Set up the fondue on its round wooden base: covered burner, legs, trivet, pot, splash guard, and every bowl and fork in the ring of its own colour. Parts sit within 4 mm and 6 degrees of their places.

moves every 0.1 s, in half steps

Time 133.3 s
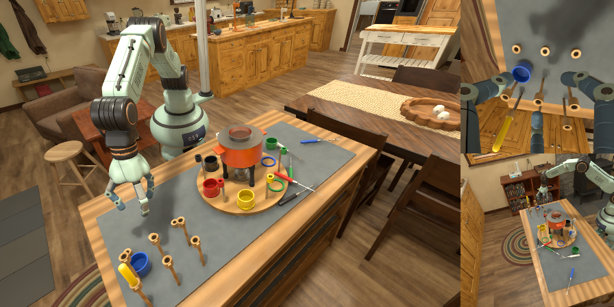C538 R425611341496598480598508520070t500457647i537522647m463521647e431523439

R480558409490470506500
R484572418491474504500
R491586434492480502500
R495592450493488503500
R499582467495494501500
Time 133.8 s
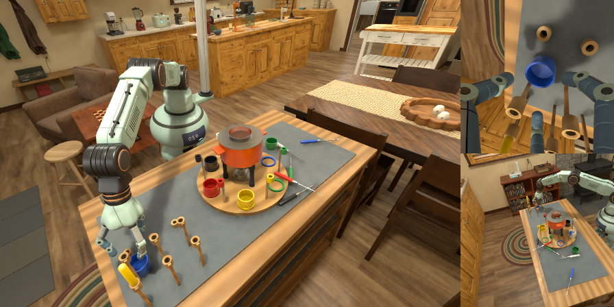C538 R421632323497596474592513537070t500457647i537522647m463521647e427549424

R502564480
R502536492
hold
R500502500
hold
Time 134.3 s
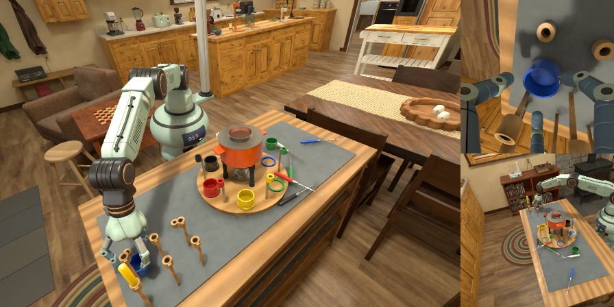C538 R421638321497596473592513537070t500457647i537522647m463521647e427556422

hold
hold
R502518501
R503534499500498500500
R501540498
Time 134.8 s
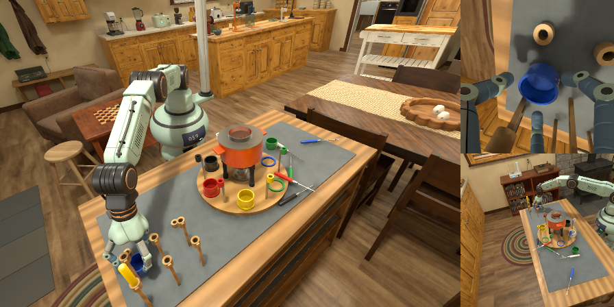C538 R421643321498596473592513538070t500457647i537522647m463521647e427558422

R501534498
R500522500
hold
hold
Rt500506500i495497500m505497500
Rt500512500i489494500m511494500
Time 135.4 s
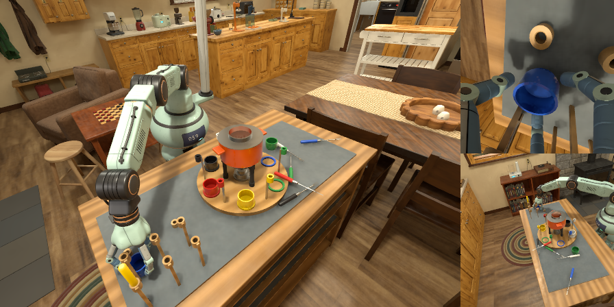C538 R421647321498596472592513538065t500460647i536521647m465520647e427561421

Rt500512500i489494500m511494500
Rt500513500i489494500m511494500
Rt500503499i496497499m503498499
Rt500508497i490493496m510494496
Rt500512495i483489493m517490493
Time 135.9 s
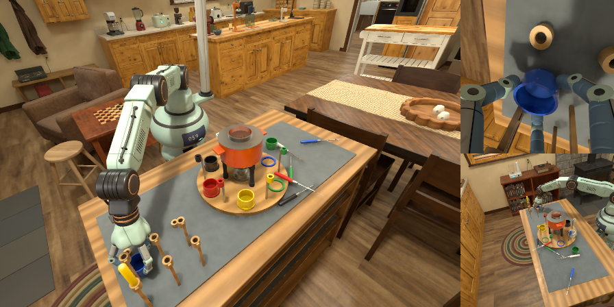C538 R421647321498596473592513538054t500466647i530518647m470517647e427561421

Rt500515494i482488492m518490492
R499498502t500514495m518490493
R492482509
R485464517
R483456520m517490494
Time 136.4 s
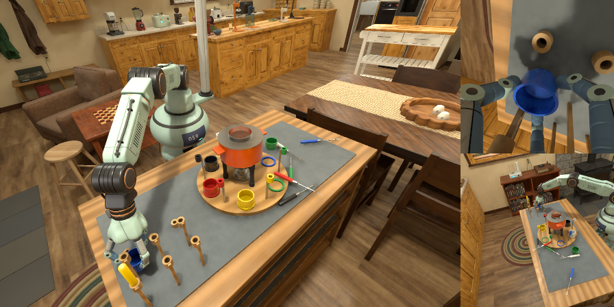C538 R419642323498596472592513538052t500466646i530518647m471517646e426556422

R482456522
R483456520
R483456520
R485456517
R487452513
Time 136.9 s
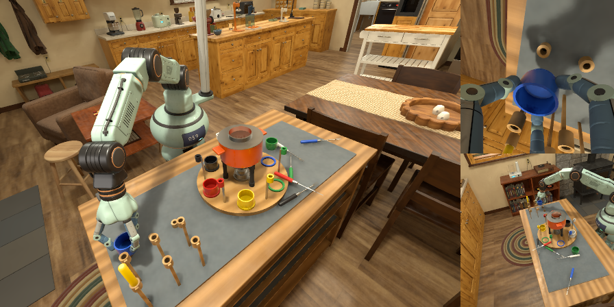C538 R415630329498596472592513538052t500466646i530518647m471517647e425542427

R492452509
R496450507
R497450505
R501452505502502501500
R513462524502510501500
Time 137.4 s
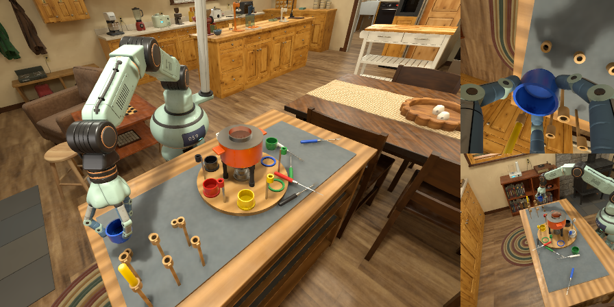C538 R414617331497596473592513537052t500466646i530518647m471517647e425535431

R530466548500518500500
R544464571500524500500
R552460585500528500500
R554458588501528498500
R555460591503526499500
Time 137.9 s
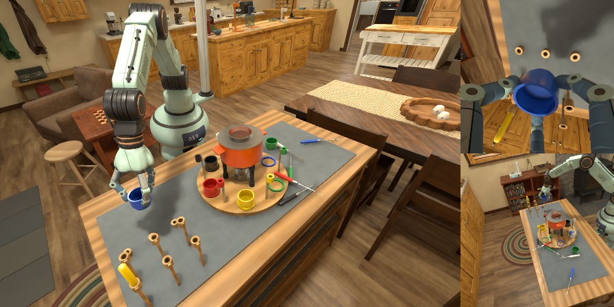C538 R427607351491596474598513514052t500466646i530518647m471517647e433515446

R555462591502526501500
R556462589502524501500
R556462589503524499500
R554464588503524499500
R547470577503520499500
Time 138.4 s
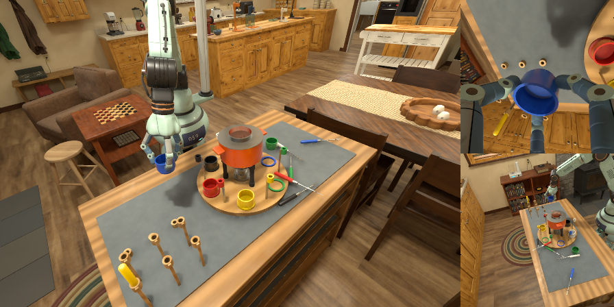C538 R442597376485596477599514491052t500466646i530518647m471517647e439500466

R539478563503514499500
R530484548503512499500
R520486533500508500500
R512492519500504500500
hold
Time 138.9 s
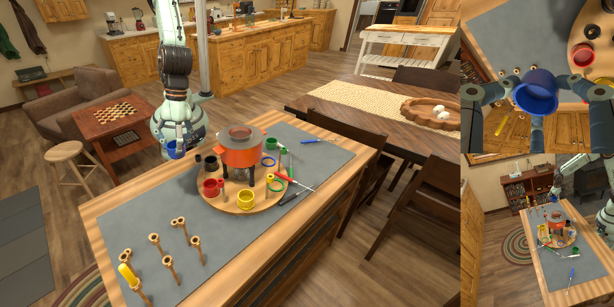C538 R447594385483596478598514484052t500466646i530518647m471517647e441496475

hold
hold
hold
R508496514500504500500
R518490529500506500500
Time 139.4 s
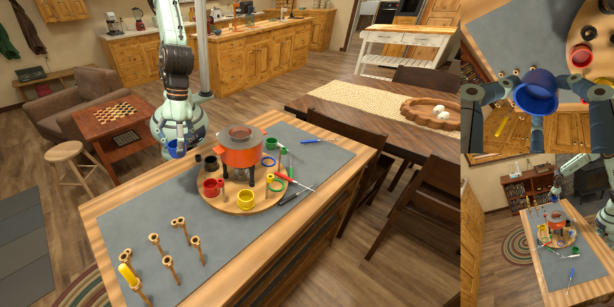C538 R449593387483596479597514482052t500466646i530518647m471517647e441496476

R529484545500510500500
R536480556500512500500
R546478572500516500500
R558476583503518499500
R564476587503520499500
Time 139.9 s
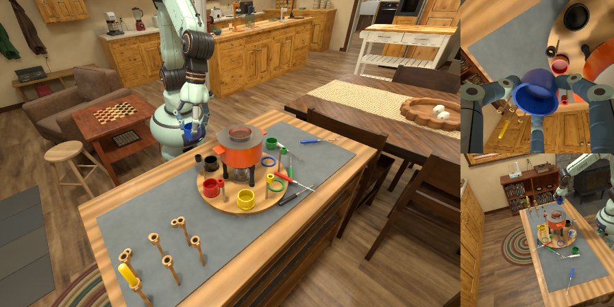C538 R461588405480596481594514469052t500466646i530518647m471517647e441491487

R570480586500520500500
R575484582500520500500
R582488577503520499500
R589494569503522499500
R597500560501522498500i483488493m517491494
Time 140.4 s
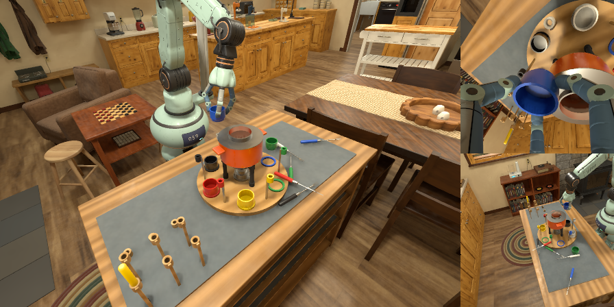C538 R483585426476596485586514451052t500466646i530518647m471517647e443490494

R601508549501522498500
R605514539503522499500
R607520527503524499500
R608526518501524498500
R609532509501524498500
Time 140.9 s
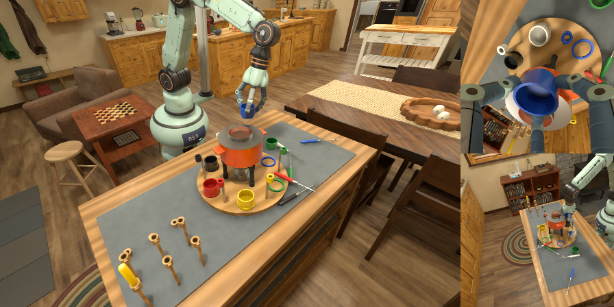C538 R511589434473596491573515433052t500466646i530517647m471517646e459497486

R607540503501524498500
R603550496501524498500
R595560489499526497500
R582574484499526497500
R563588480500526500500
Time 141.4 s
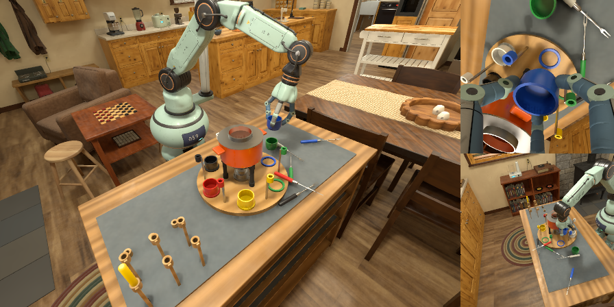C538 R536605432471596498555515418052t500466646i530517647m471517646e482514477

R537602478500526500500
R509606477499524497500
R480602479499518497500
R461594484499514497500
R456580488498510499500
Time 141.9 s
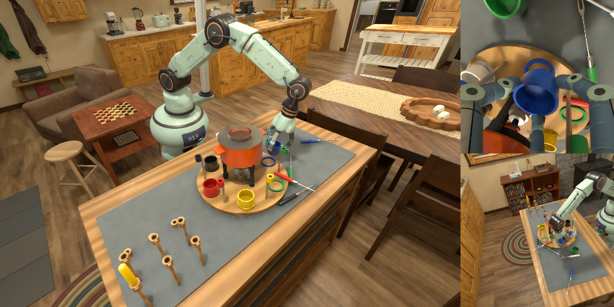C538 R533632427472596503539514409052t500466646i530517647m471517646e489528468

R462560494500508500500
R476534497
hold
R500500500m516489494
hold
hold
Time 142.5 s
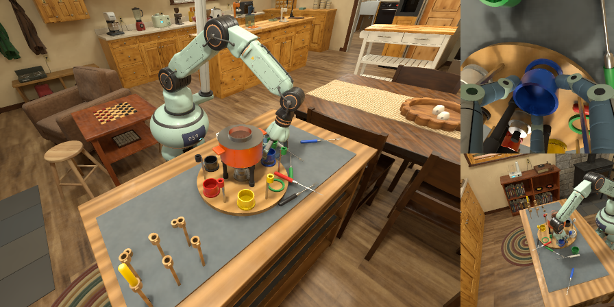C538 R529638427472596504537514408052t500466646i530517647m471517646e489529466

R501504498499500497500
R501508498498500496500
R501510498499500497500
R500512500
R500514500
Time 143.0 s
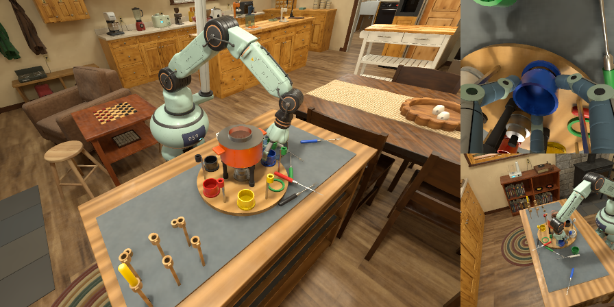C538 R530640426474596503537513408052t500466646i530517647m471517646e489530466

R500512500
R500506500
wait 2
Rt500507498i491494497m509495497
R500498500t500499500i499500500m501500500
Rt500498500i502501500m498501500
R500494500t500496500i503502500m496502500
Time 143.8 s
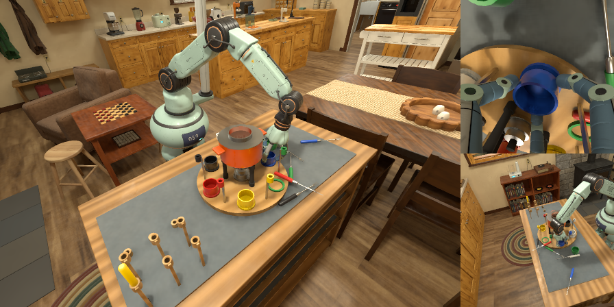C538 R529642426474596503537513408057t500464647i532518647m469518647e489530465

R500474500t500493500i507504500m493504500
R502456501t500493500
R509458508499504497500t500496500i504502500
R518468517498508496500
R531480535497516493500
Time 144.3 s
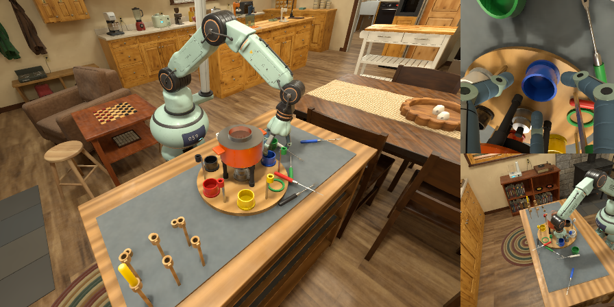C538 R532633429476597503534511407070t500457647i538521647m463521647e487526468

R543488549496524488500
R541488560495530485500
R534488567495532485500
R522492576495530485500
R510500581495530485500
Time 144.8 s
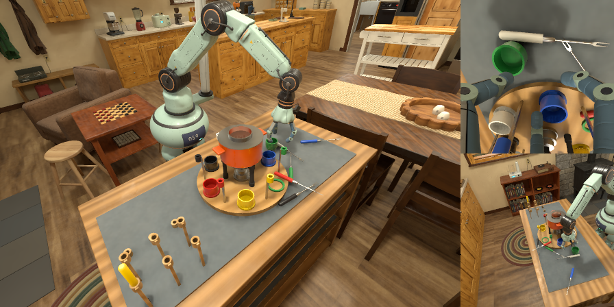C538 R542630447489599502508503400070t500457647i538521647m463521647e486519477

R496512577497528486500
R486526566497526486500
R480536542497520489500
R481536521500514493500
R489524507499508497500
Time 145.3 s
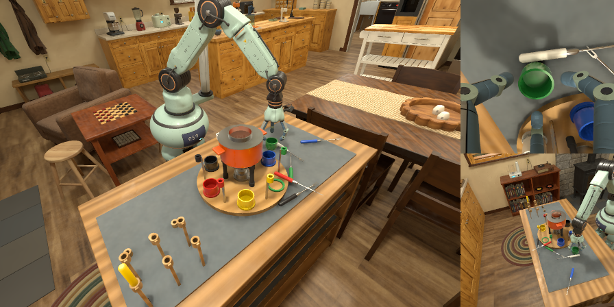C538 R538638459499600500488500401070t500457647i538521647m463521647e484513482

hold
hold
hold
R498518499
R497534501
R498538499
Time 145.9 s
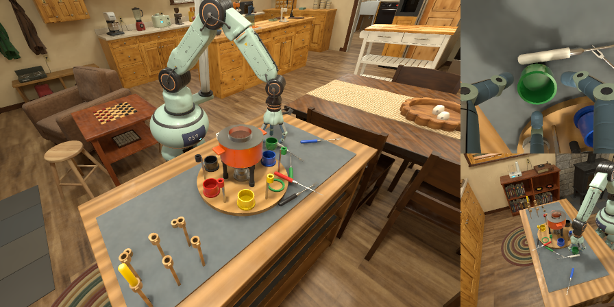C538 R538642459499600500488500401070t500457647i538521647m463521647e485515482

R498532499
R498520499
hold
hold
hold
Rt500512500i489494500m511494500
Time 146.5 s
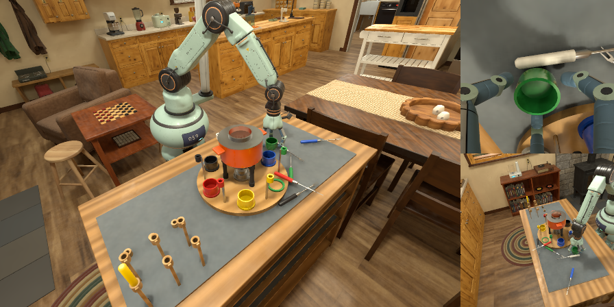C538 R538647459499600500488500401070t500457647i538521647m463521647e487517481

hold
Rt500512500i489494500m511494500
Rt500501500i498499499m505498500
Rt500505498i492495497m507496497
Rt500511496i485491494m513492495
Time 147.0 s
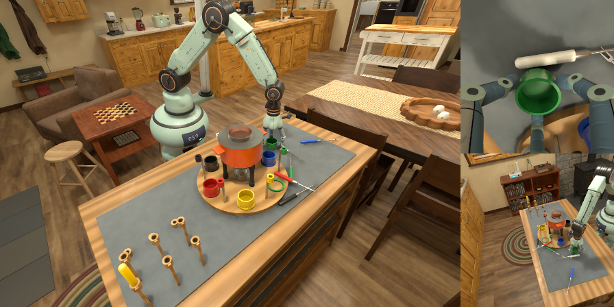C538 R538647459499600500488500401054t500465647i531518647m471517647e487517481

Rt500515495i481489493m517490493
hold
R504486498
R507464492
R514440480500498500500
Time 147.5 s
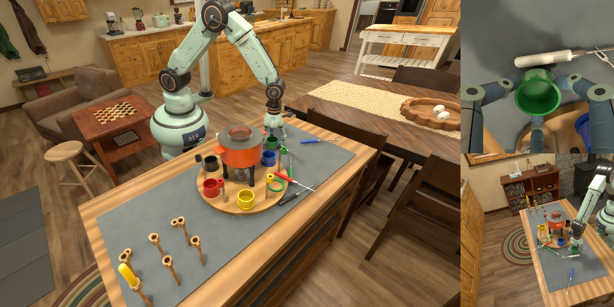C538 R538643458499600500488500401052t500466646i530517647m471517647e486516481

R525422466
R530414453502496501500
R531412444500496500500
R527416435500496500500
R522420427500494500500
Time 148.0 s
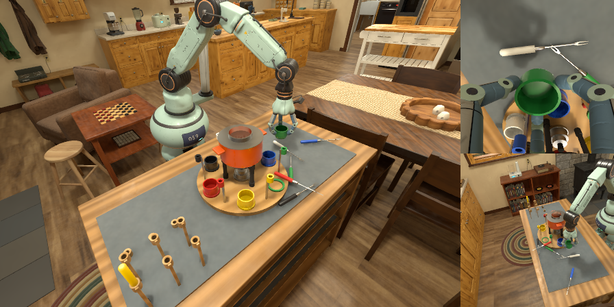C538 R545621445499600500491500400052t500466646i530517647m471517647e481512479

R513430419500494500500
R503440409500494500500
R490452403500494500500
R478460401497494501500
R468466402497494501500
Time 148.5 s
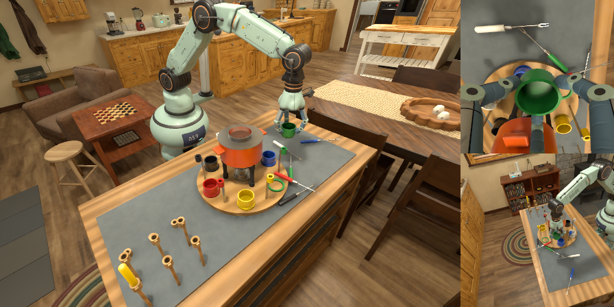C538 R545605421499600500497500400052t500466646i530517647m471517647e480516471

R461464405500494500500
R458468410500496500500
R457480421498496499500
R463508434498496499500
R472544449499496502500
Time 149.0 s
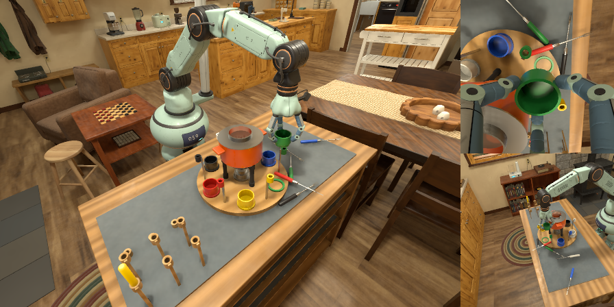C538 R534600398500600500502500400052t500466646i530517647m471517647e476521460

R482578464499496502500
R489598475
R493604484500498500500
R496602491
R500594493498498499500
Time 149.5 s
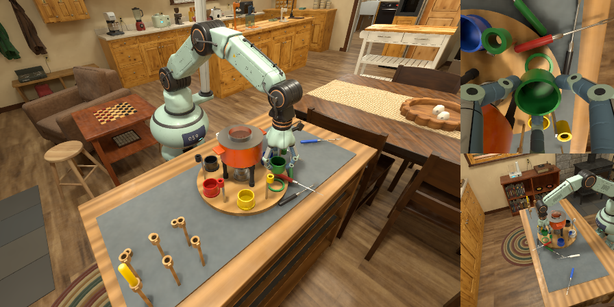C538 R531625392499600501504501400052t500466646i530517647m471517647e479532453

R502584497m516489494
R501558498
R500526500
hold
hold
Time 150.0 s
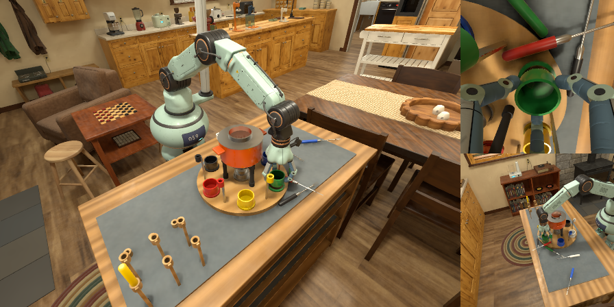C538 R531638391499600500505500400052t500466646i530517647m471516647e481537450

hold
R500506500
R498512499
R497518501i483488494
R500516500
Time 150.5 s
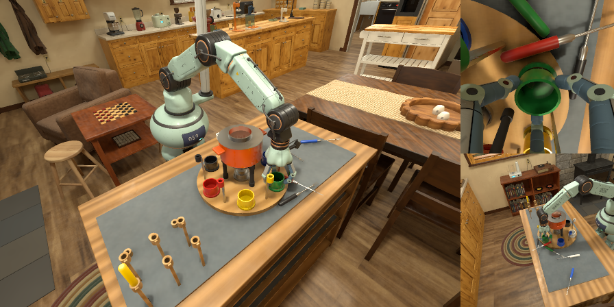C538 R530641391499600500505500400052t500466646i530517647m471516647e481538450

R500510500
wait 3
Rt500507498i491494497m508495497
R500498500t500501500i499500500m501500500
R500496500t500498500i502501500m498501500
R500490500t500496500i503502500m496502500
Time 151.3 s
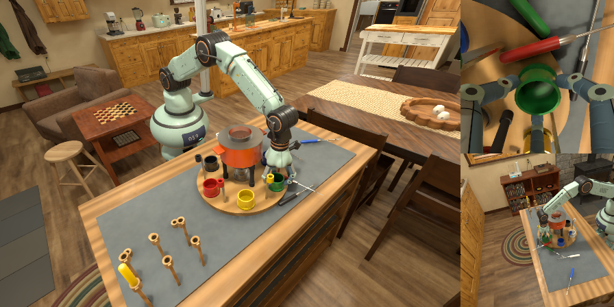C538 R530641391499600500505500400055t500465647i532518647m470517647e481539450

R501468498t500493500i506503500m493504500
R500442500
R495424509i503502500
R490418513t500499500
R498428503
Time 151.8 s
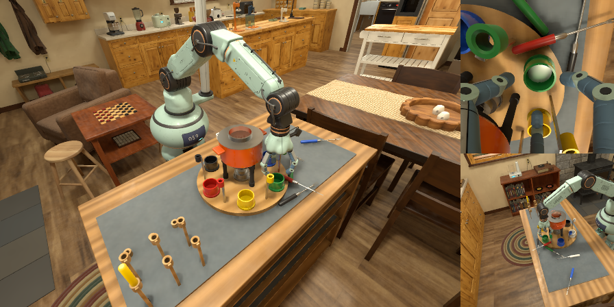C538 R530626392500600500505500400068t500458647i537521647m464521647e478530454

R507446492
R508472491
hold
hold
hold
hold
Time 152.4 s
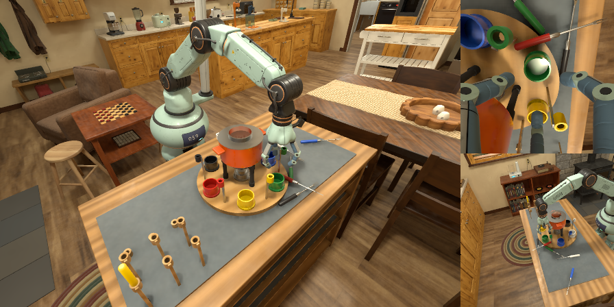C538 R531618391499600500505500400068t500458647i537521647m463521647e478529454

Rt500494501i505503501m495503501
Rt500481503i516510503m484509503
Rt500469502i527516502m473516502
Rt500470499i528517498m472516498
Rt500478497i520511497m480512497
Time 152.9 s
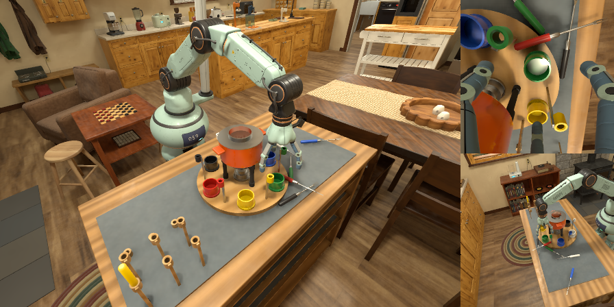C538 R531618391499600500505500400133t500426649i564537649m436537649e478529454

Ri510506497m490506497
hold
Rt500498499
hold
R502498504500498500500t500505500i495497500m505497500
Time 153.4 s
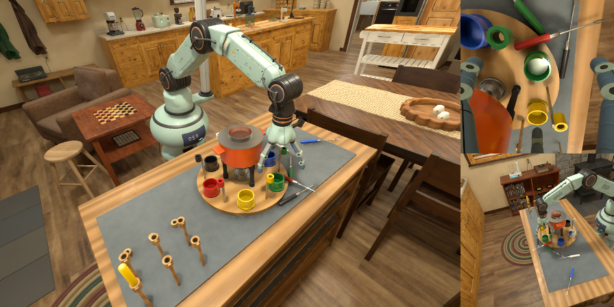C538 R531618391499600500505500400142t500418646i571541647m429541647e478529454

R513492524500490500500t500513500i490494500m510494500
R525484548500480500500i490494500m510494500
R536476573500470500500t500510499i491495499m509495499
R540476589500464500500t500506500i491495500m509495500
R538478600500462500500t500505500i491495500m510494500
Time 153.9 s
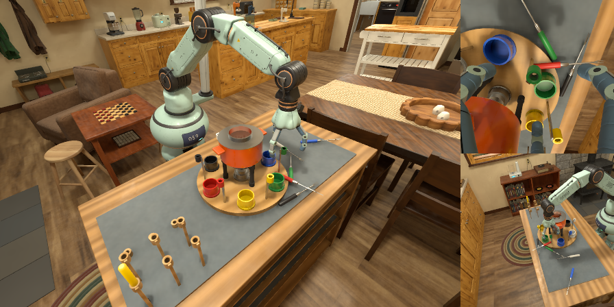C538 R539613408499600499529499404113t500434647i555532647m445532647e479522462

R532482603500464500500t500505500i490494500m510494500
R524486605502466501500t500506500i491494500m510494500
R518494606502468501500t500508500i491494500m510494500
R511508607503470499500t500508500i490494500m510494499
R510520604501470498500t500509500i490494496m510494495
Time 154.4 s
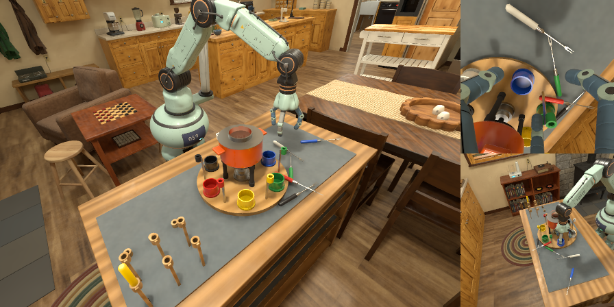C538 R544613437500600499557500418084t500445647i541524647m460523646e479512476

R513538596500470500500t500508500i490494492m510494491
R515558588502470501500t500508500i489494487m512493487
R514576571502468501500t500511495i489494489m510494490
R508590556500468500500t500512492i491495493m505497494
R499596544501468498500t500512490i496498498m503499499
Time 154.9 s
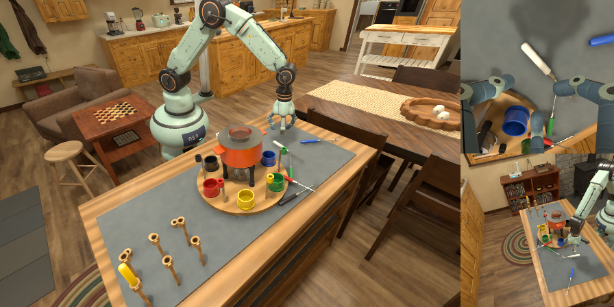C538 R548632457499600499579500438049t500461641i525514633m474515633e485514483

R491592534501470498500t500513490i497499499m503499500
R487578525500476500500t500510494i499500500m501500500
R490560517500482500500t500503501i496497498m504498498
R493532508500490500500t500494504i499499500m501499500
Rt500498498
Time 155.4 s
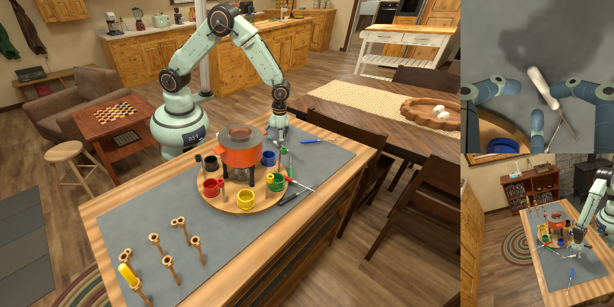C538 R545648462499600499588500453041t500468637i522513632m477513632e491520482

R500500500t500502496
Rt500505496
R500502500
R501514498t500502499i499500499m501499499
R501530498t500501500i501501500m500500499
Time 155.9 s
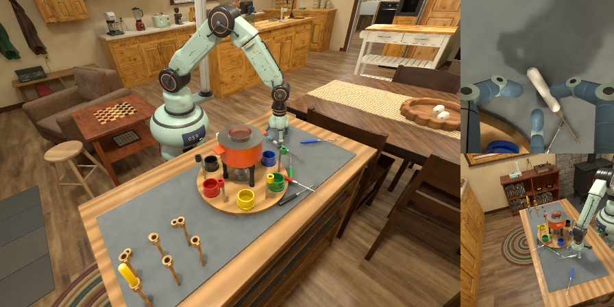C538 R545650462500600499588500453038t500472632i523513632m477513632e492521482

R500536500t500501500m500501500
R500530500m499500500
R500518500
hold
hold
hold
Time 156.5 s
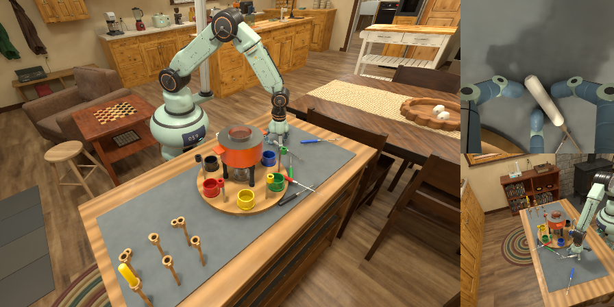C538 R545655462500600499588500453039t500473632i524514632m476513632e494525481

Rt500505500i496498500m504498500
hold
Ri496498500m504498500
Rt500503500i496497500m504498500
Ri496497500m504498500
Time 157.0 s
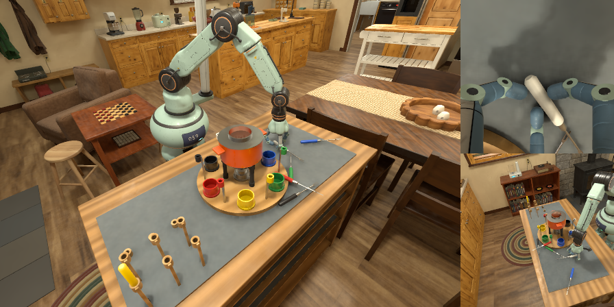C538 R545655462500600499588500453028t500478632i519511632m481511632e494525481

Rt500503500i496497500m504498500
Rt500503500i496498500m504498500
Rt500504500i500501500m504498500
Rt500504500m500501500
Rt500504500m499501500
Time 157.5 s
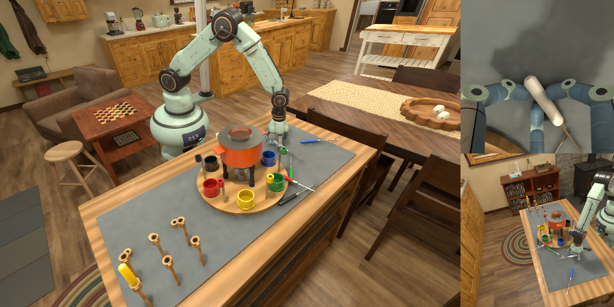C538 R545655462500600499588500453021t500483633i518511633m485509633e494525481

Rt500504500i499499500
Rt500500499i499498499m501499499
Rt500502497i494496496m506496496
Rt500506495i489493492m511494493
Rt500508494i487492491m512494492
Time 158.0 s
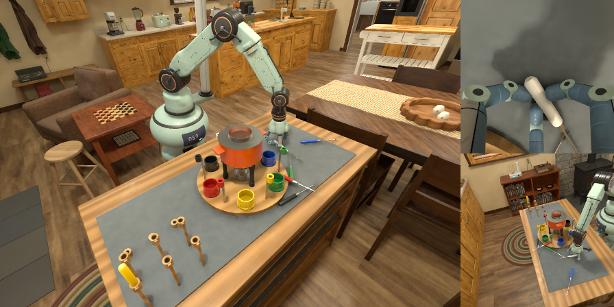C538 R545655462500600499588500453015t500486631i516510632m488505629e494525481

Rt500507496m509497495
R498484499504500498500i487492492m508500497
R494458499507504497500t500505498m506502498
R488434497514510497500i487491492m507503498
R480422495524518495500i488491492
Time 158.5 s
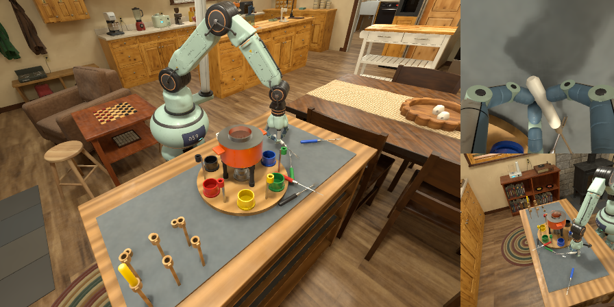C538 R544645462503600507585501448012t500488630i516511632m490503629e490520481

R474418494529522494500
R474418494529522494500
R474420494529520494500
R471424494532520493500i489490492m508504498
R468426495532522493500
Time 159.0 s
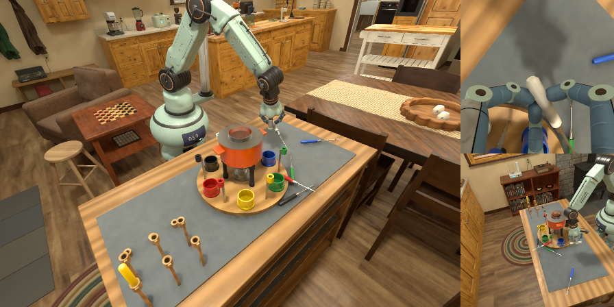C538 R536623461513594533574512434012t500488630i517510632m490503630e475509478

R468428495531522495500
R466428494531520495500
R465430493532520493500
R464434495532522493500
R461436495531522495500i488490491m507505497
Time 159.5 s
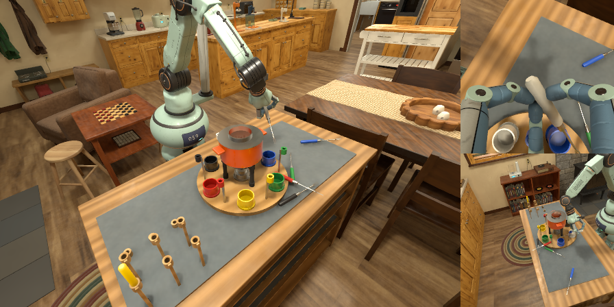C538 R527603460528580553561528426012t500488630i517510632m490503630e462502477

R456440495529520494500
R452444495530520492500
R450448494532522493500
R447454492532520493500
R445458491531520495500
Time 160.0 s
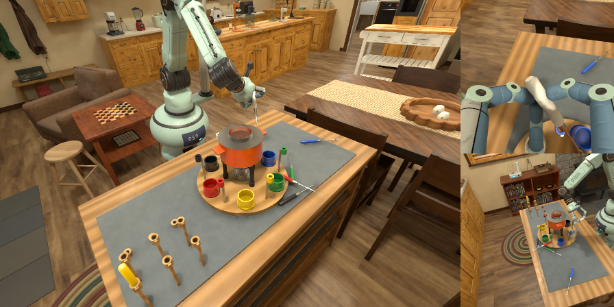C538 R514588459545560566549546425012t500488630i518510632m491504630e452498477

R441462490531520495500
R437466488530520492500t500503498i487489490m507506498
R438468484530520492500
R438468479531520495500t500504497i486493492m507498495
R439468473531520495500
